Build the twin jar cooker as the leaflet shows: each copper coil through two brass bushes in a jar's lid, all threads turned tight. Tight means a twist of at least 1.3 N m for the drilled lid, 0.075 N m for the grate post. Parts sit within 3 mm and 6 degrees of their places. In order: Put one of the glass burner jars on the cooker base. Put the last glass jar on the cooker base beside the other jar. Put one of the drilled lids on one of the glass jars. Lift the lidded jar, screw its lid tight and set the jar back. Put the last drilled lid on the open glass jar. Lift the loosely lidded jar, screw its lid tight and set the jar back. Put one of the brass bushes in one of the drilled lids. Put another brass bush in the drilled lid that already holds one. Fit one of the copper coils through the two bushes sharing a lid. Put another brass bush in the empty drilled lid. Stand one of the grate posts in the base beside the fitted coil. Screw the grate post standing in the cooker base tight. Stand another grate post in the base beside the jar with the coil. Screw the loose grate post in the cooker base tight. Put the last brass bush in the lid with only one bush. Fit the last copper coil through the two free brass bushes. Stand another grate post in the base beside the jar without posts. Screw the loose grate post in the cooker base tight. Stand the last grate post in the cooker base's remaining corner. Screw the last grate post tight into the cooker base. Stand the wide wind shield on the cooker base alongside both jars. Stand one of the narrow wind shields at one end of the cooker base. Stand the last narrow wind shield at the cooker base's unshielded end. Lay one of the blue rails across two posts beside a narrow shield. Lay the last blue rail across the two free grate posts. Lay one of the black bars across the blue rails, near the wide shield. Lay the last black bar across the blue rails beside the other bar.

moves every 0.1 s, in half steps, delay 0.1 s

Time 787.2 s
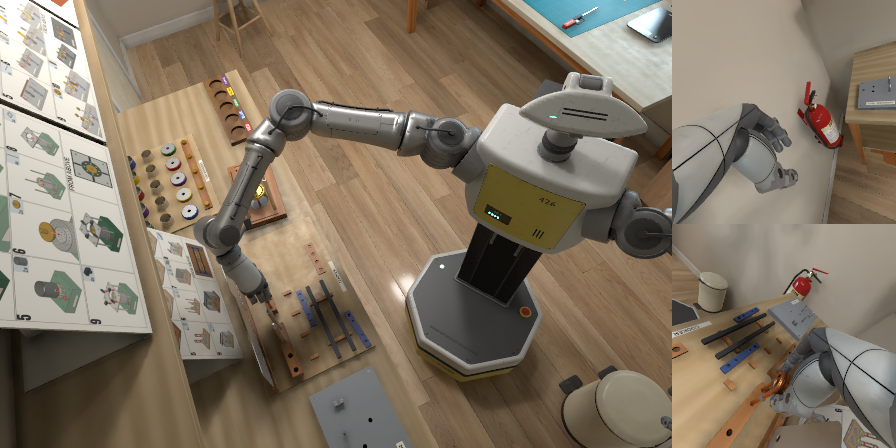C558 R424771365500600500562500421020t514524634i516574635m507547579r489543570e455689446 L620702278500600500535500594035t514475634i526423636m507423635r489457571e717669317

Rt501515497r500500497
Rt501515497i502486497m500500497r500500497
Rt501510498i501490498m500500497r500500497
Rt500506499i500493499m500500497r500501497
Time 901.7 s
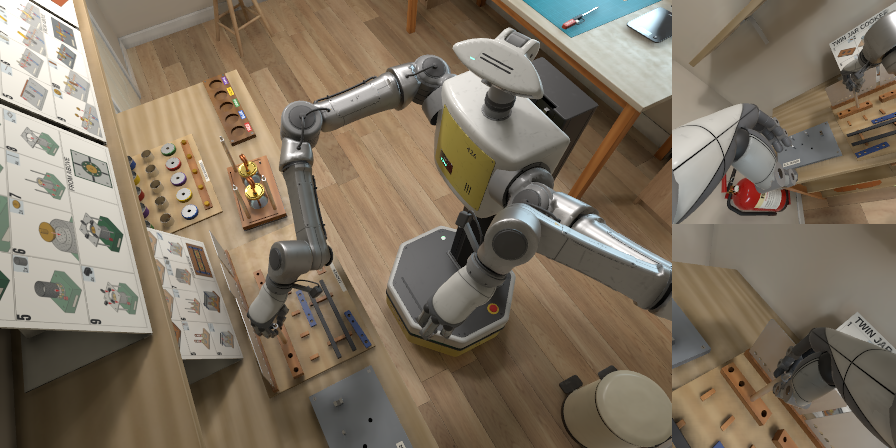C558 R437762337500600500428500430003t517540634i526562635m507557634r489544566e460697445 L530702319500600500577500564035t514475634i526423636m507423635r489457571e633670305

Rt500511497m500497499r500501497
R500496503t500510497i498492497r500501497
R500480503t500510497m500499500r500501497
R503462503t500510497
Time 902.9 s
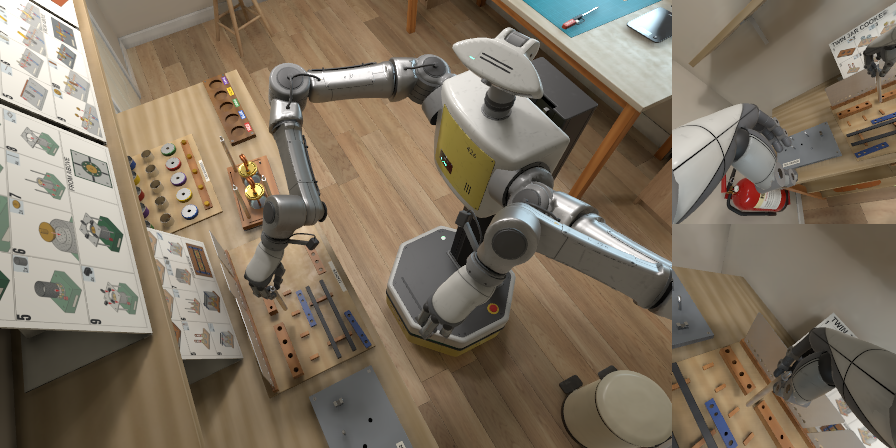C558 R437748360499600499437499423001t517541634i526562636m506555634r489547560e453687467 L530702320500600500577500564035t514475634i526423636m507423635r489457571e633670305

R503480617501482499500t500514495i498487495m500498499e493482617
R502482619501482499500t500514495e500484618
R502488622503482497500t500514495i497487495m500499499e507486619
R501490623503482497500t500515494i496486495m500498499e516486618
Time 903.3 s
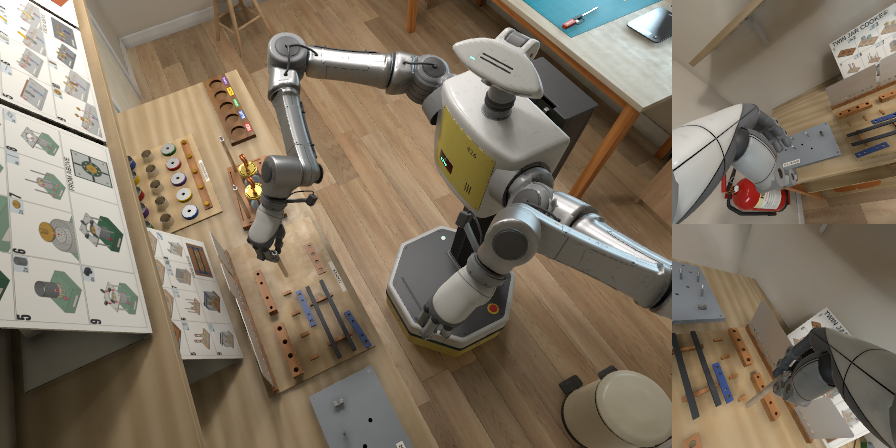C558 R437744386499600499448499415000t517541634i527562636m506554634r489547560e452682498 L530702320500600500577500564035t514475634i526423636m507423635r489457571e633669306

R502492622501480499500t500515495m500499500e524486615
R502494622501480499500t500515495
R502494622501480499500t500515495
R502496622503478497500t500515494
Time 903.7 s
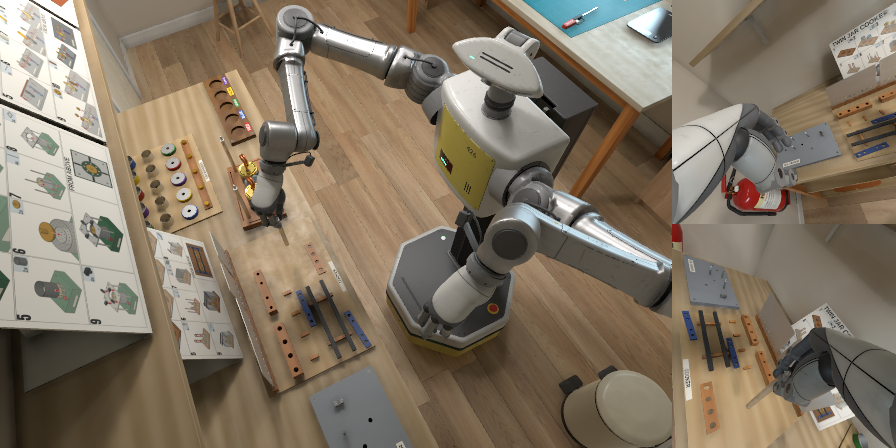C558 R437743411499600499460499408000t517542634i527562636m506553634r489547560e458680522 L530702320500600500577500564035t514475634i526423636m507423635r489457571e633669306

R502498622503478497500t500515494
R502498622501478499500t500515494
R498498621501478499500t500515495
R495498621501476499500t500515495i496485494
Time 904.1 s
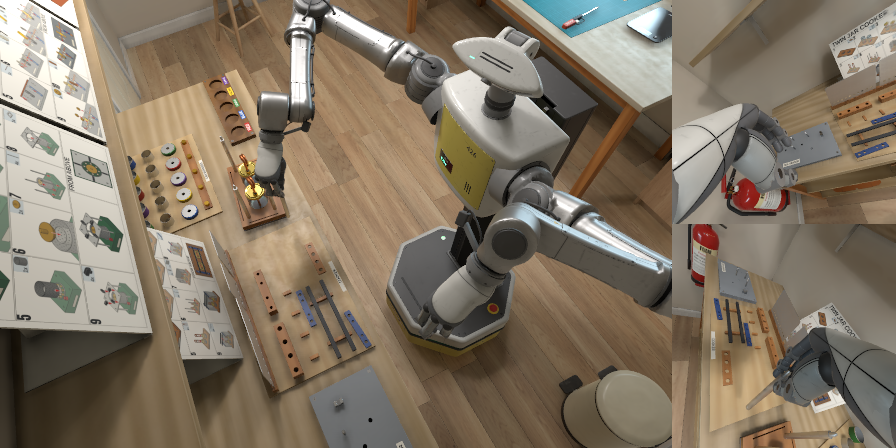C558 R437742435499600500475500403000t517542634i527562636m506553634r489547560e470679543 L530702320500600500577500564035t514475634i526423636m507423635r489457571e633669306

R486500618501472499500t500515495e555494565
R480502619501470499500t499515494
R473502615501466499500t499515494
R469502614503464497500t499515494m501500500
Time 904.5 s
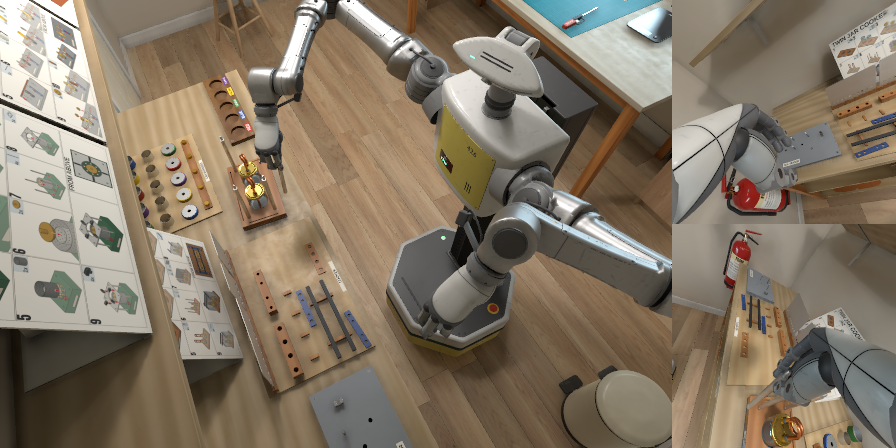C558 R434743456499600500492499400000t517542634i526562636m506553634r489547560e479679554 L530702320500600500577500564035t514475634i526423636m507423635r489457571e633669305

R463502611501462499500t499515495
R460504612501460499500t499515494
R457506609501460499500t499515494i497486494
R455506605501460499500t499515495e484510488
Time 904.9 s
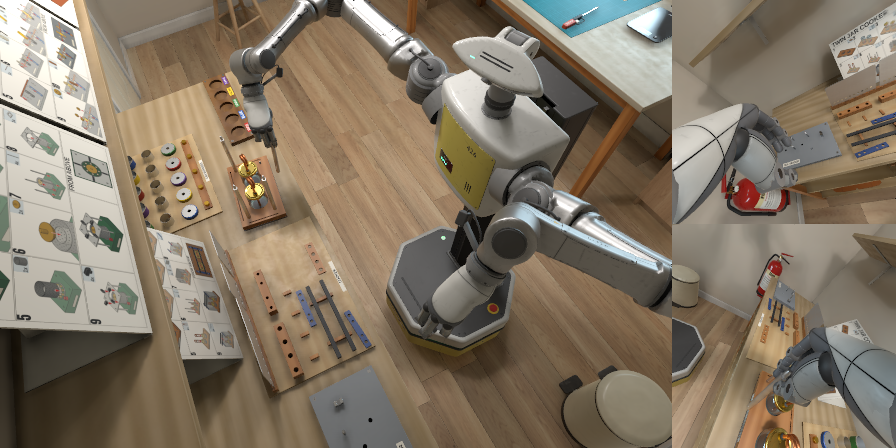C558 R427744479499600499520499402000t517542634i526562636m507553634r489547560e484681559 L530702320500600500577500564035t514475634i526423636m507423635r489457571e633670305

R449512588503462500500t499515495m499501501e467510474
R442516569503462500500t499515494i496485494
R438520546503466500500t499515494
R438522534503470500500t499514494m500500499
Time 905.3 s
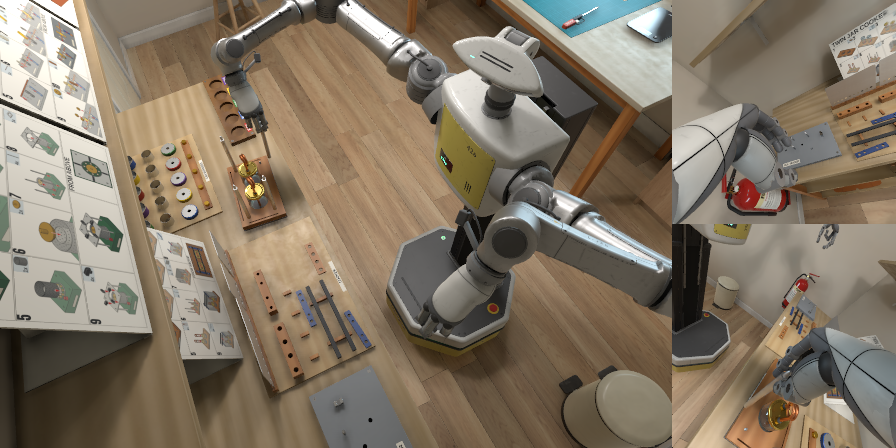C558 R414747496500600499547499412000t517542634i527562636m506554635r489547560e476685553 L530702320500600500577500564035t514475634i526423636m507423635r489457571e633670305

R446518522503474500500t499514495
R460514515503480500500t499514495
R479508508t499514495i496484494m500500501
R495502503503496500500t499514495
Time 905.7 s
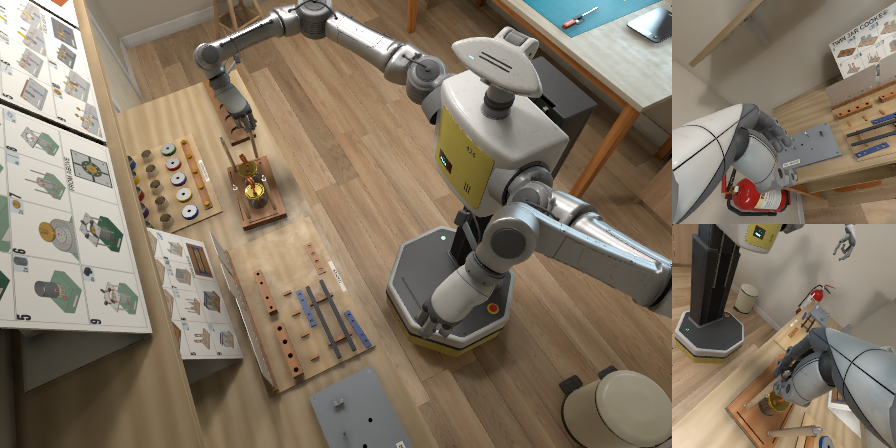C558 R405750500500600499559499419000t517542634i527561636m506554634r489547560e468689545 L529702320500600500577500564035t514475634i526423636m507423635r489457571e633669306

Rt499514495
R503498500t499515495
Rt499515495
Rt499515495
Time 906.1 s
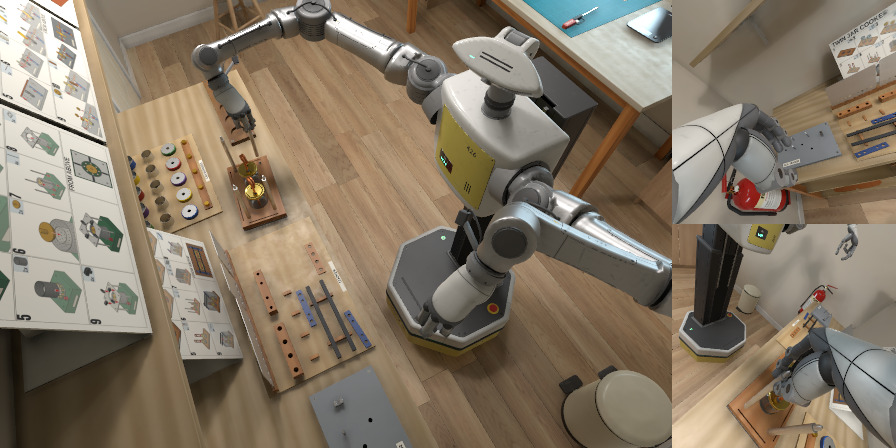C558 R405750500500600500559500420000t517542634i528561636m506554635r489547560e467689544 L530702320500600500577500564035t514475634i526423636m507423635r489457571e633669306

R501498499t499515495
R501498499t499515495i495485494
R501498499t499515495
Rt499515494
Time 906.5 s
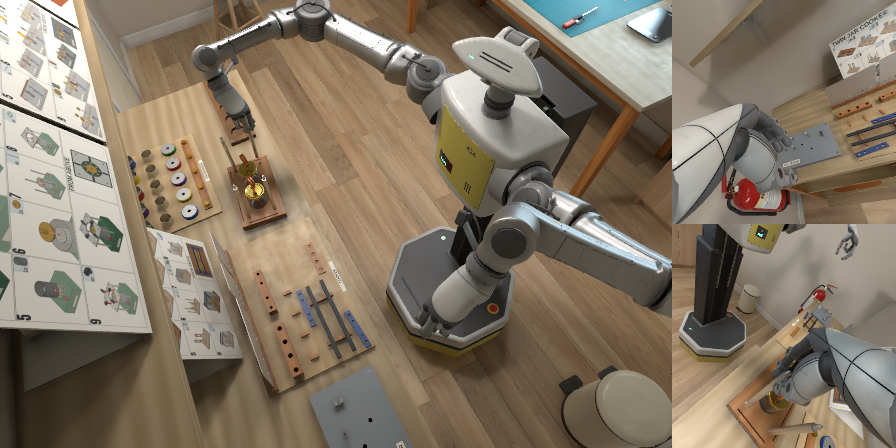C558 R405750500500600500559500420000t517542634i527561636m506554635r489547560e467689544 L529702320500600500577500564035t514475634i526423636m507423635r489457571e633669306

Rt499515494
Rt499515494m501501500
R501502499499500499500t499515494
R499512499495500493500t499515495i496485494
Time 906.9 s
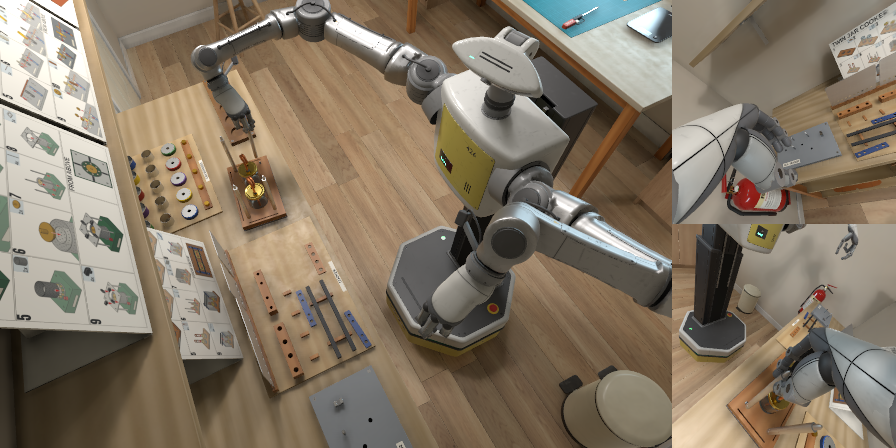C558 R404751499501600500559500420000t517542634i527562636m507554634r489547560e467690544 L530702320500600500577500564035t514475634i526423636m507423635r489457571e633669306

R499518499494502492500t499514495
R499518499497500495500t499514495
R503512500500500497500t499515495m500501501
R503504500t499515495
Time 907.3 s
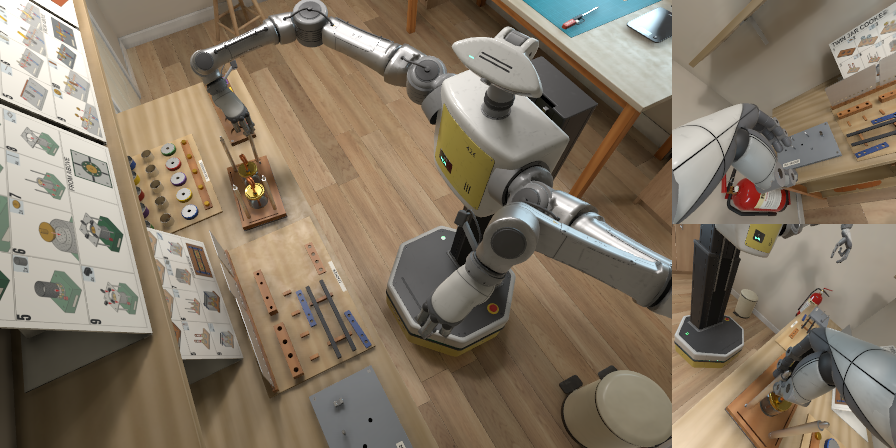C558 R404755499505600497559495419000t517542634i526562636m507554634r489547560e465692542 L529702320500600500577500564035t514475634i526423636m507423635r489457571e633669306

Rt498512496i497487495m500502501
Rt498509497i497489496
Rt498510497i497488496
R503498500t498510497i497487495
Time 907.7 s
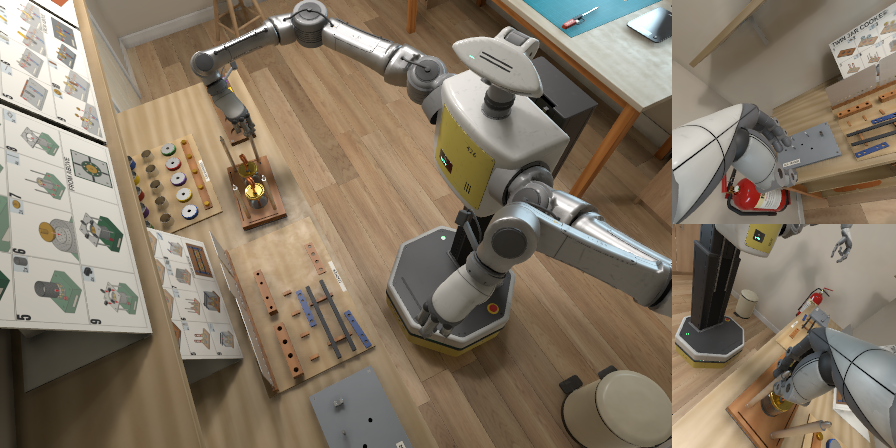C558 R404755499505600498559495419001t517541634i526562636m507554635r489547560e465693542 L530702320500600500577500564035t514475634i526423636m507423635r489457571e633669306

Rt498510497
R506496500t498510497
Rt498510496
Rt498510496
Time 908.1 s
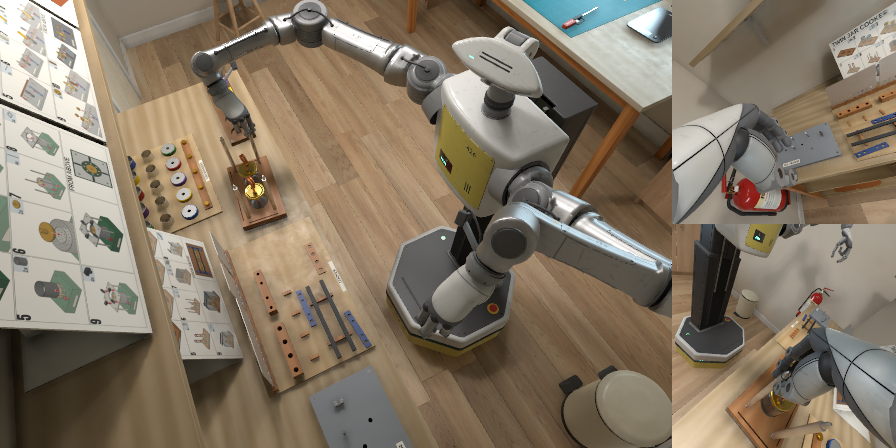C558 R404755499505600498559495419000t517541634i527561636m507554635r489547560e465692542 L529702320500600500577500564035t514475634i526423636m507423635r489457571e633669306

Rt498510496
Rt498510496
Rt498510497
Rt498510497
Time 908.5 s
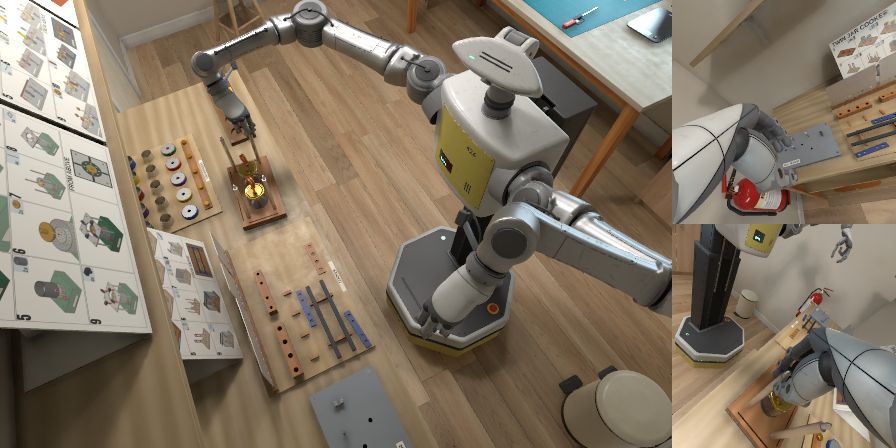C558 R404755499505600498559495419000t517541634i527561636m507554634r489547560e465693542 L529702320500600500577500564035t514475634i526423636m507423635r489457571e633669306

R503500500t498510497
R503502500t498510497
R503502500t498510497
Rt498510497
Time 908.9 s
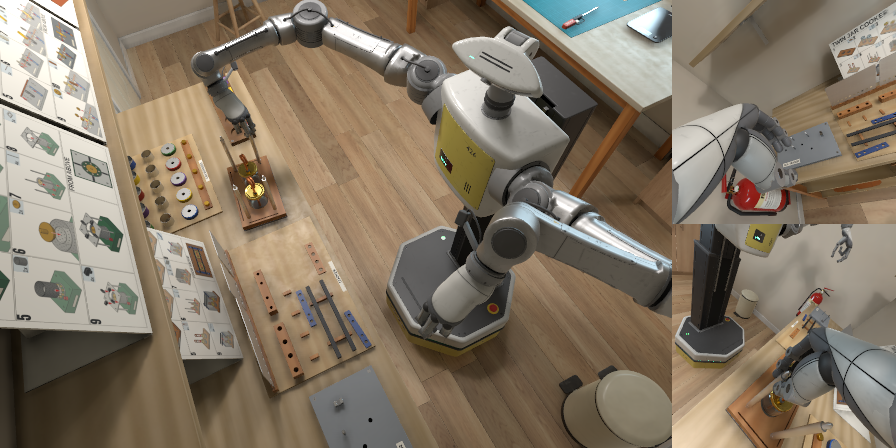C558 R404755499505600498559495419000t517541634i527561636m507554634r489547560e465693542 L529702320500600500577500564035t514475634i526423636m507423635r489457571e633669306

R503500500t498510496
R503502500t498510496
Rt498510496
Rt498510497
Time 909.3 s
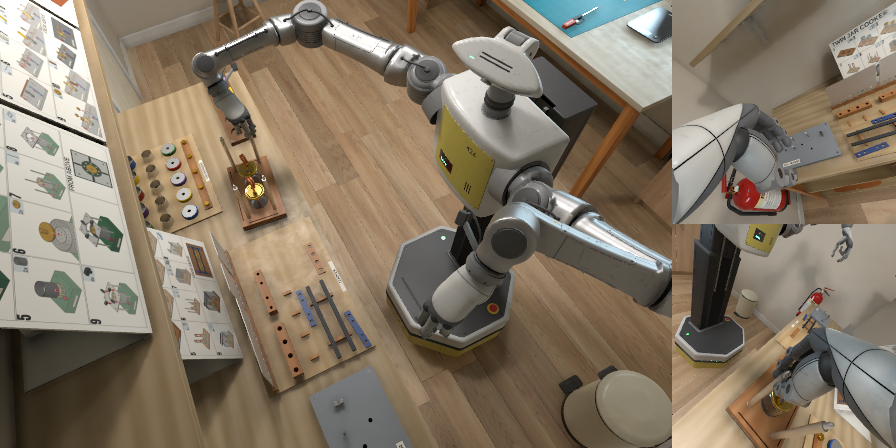C558 R404756499505600498559495419000t517541634i527561636m507554634r489547560e465693542 L529702320500600500577500564035t514475634i526423636m507423635r489457571e633669306

Rt498510497
Rt498510497
Rt498510497
Rt498510497
R501500501t498510497
R501502501t498510497
R503502500t498510497
R503502500t498510496
R506502500t498512496
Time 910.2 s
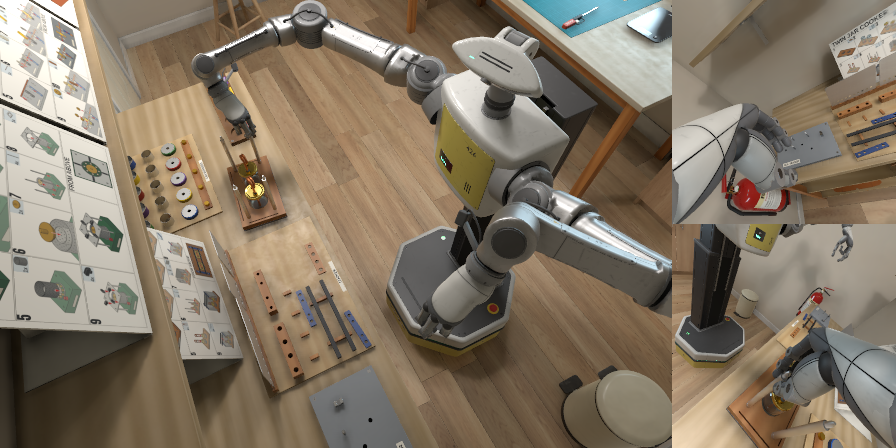C558 R404757499505600498559495419001t517541634i527561636m507554634r489547560e465693542 L529702320500600500577500564035t514475634i526423636m507423635r489457571e633669306

R506502500t498510497
Rt498512496
R503502500t498514495i496487495m500502501
Rt498516494m500501500
Rt498516494i496486494
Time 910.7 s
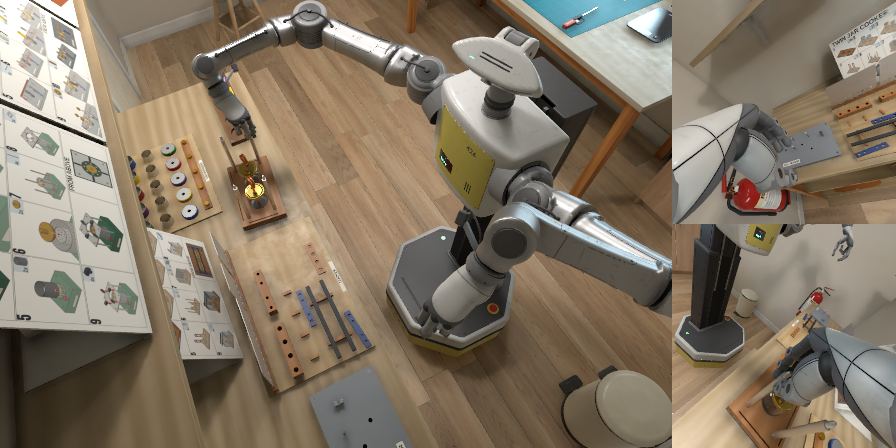C558 R404757499505600498559495419000t517541634i526561636m506554634r489547560e465694542 L530702320500600500577500564035t514475634i526423636m507423635r489457571e633669306

Rt498516494
R507502498503504505500t498515495
R510500498506512511500t498515495i497487495
R510500498505546510500t498516494m500501501e540472546
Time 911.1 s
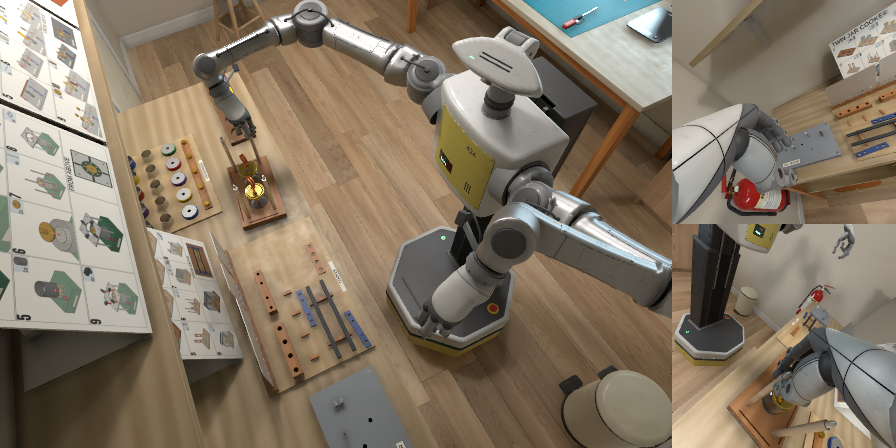C558 R404757499503600499557498418000t517541634i526560636m506553634r489547560e465693543 L529702320500600500577500564035t514475634i526423636m507423635r489457571e633669305

R508500499502580504500t498516494i496486495
R507500501499600501500t498517494m501502502
R506500500499606501500t498517494
R506500500499604501500t498517494i498487495
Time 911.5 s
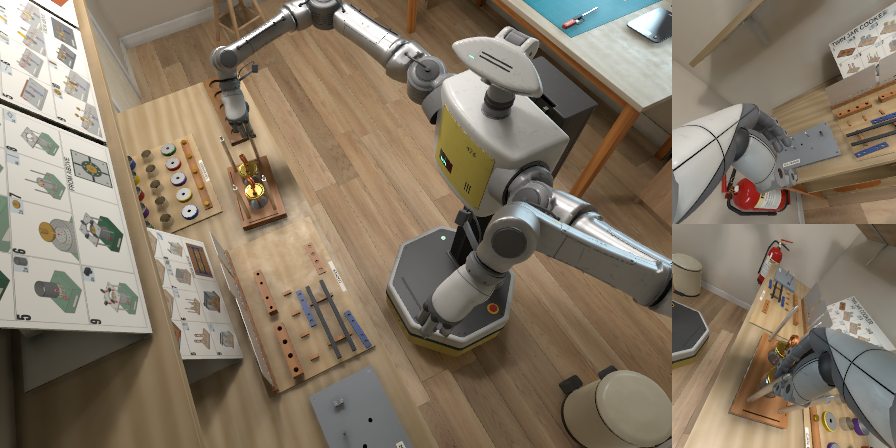C558 R405757499500600501496501400000t517540634i525561636m507553634r489547560e479686557 L530702320500600500577500564035t514475634i526423636m507423635r489457571e633670305

R506502500499602501500t498517494m500503501
R506502500499592501500t498517494i497487494
R505502497499584501500t498516494i496486494m500502501
R505502497497580503500t498516494m500501501
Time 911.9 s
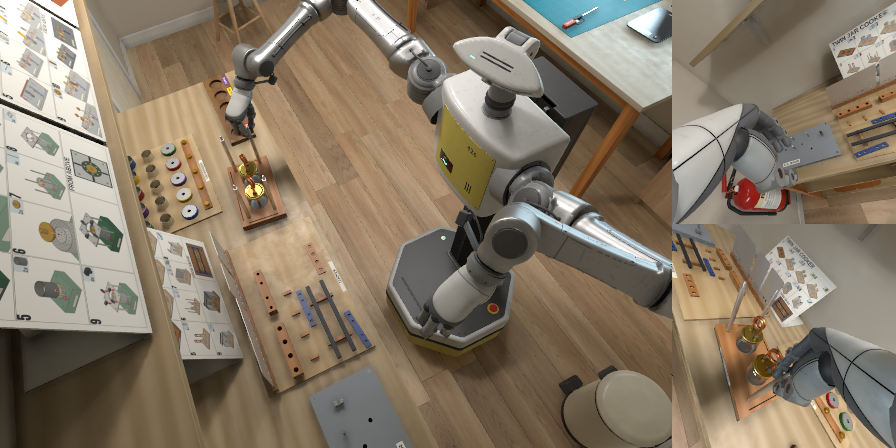C558 R405757500501600502436502423000t517541634i526560636m506554634r489547560e490683565 L530702320500600500577500564035t514475634i526423636m507423635r489457571e633670305

R504500496497578503500t498516494
R504500496497580503500t498516494
R504500496500586503500t498516494e488502492
R503500497501596501500t498516494
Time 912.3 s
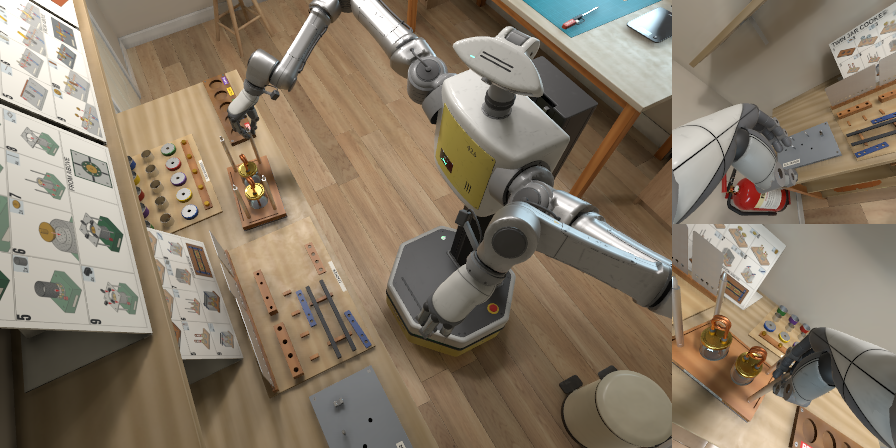C558 R405757500501600500404501471000t517541634i527560636m506554635r489547560e492683566 L530702320500600500577500564035t514475634i526423636m507423635r489457571e632670305

R501500496501604501500t498516494
R501500496500604503500t498516494
R500500497501604501500t498517494
R500500497500606500500t498517494e425506431
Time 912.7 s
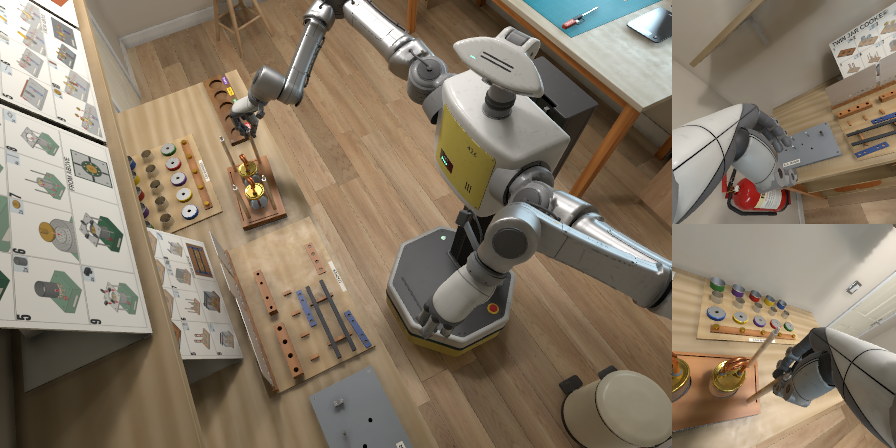C558 R405757499500600499406500533000t517540634i527560635m506553635r489547560e485685562 L530702320500600500577500564035t514475634i526423636m507423635r489457571e632670305

R500500497503606500500t498517494
R499500499503606500500t498517493
R499496499503580500500t498517493
R500492500503540500500t498517493
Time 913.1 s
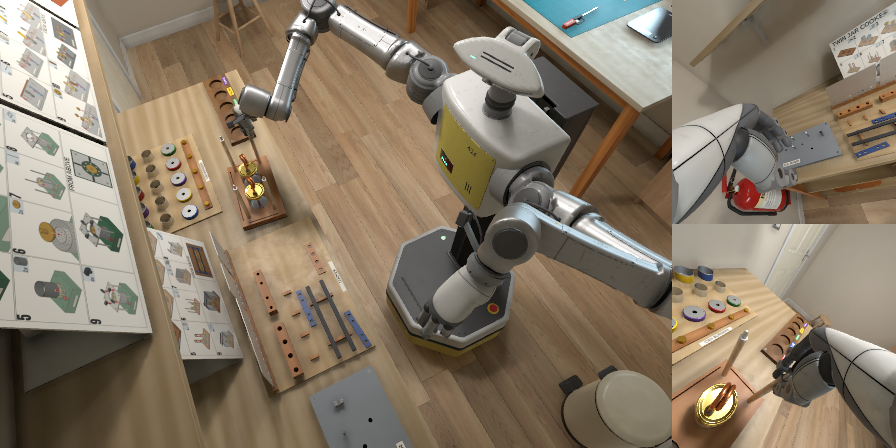C558 R405757499500600499456501590000t517540634i527559635m506553635r489547560e469686546 L530702320500600500577500564035t514475634i526423636m507423635r489457571e633670305

Rt498517494
R499492501500502500500t497517494m501501500
Rt497517494
Rt497517494
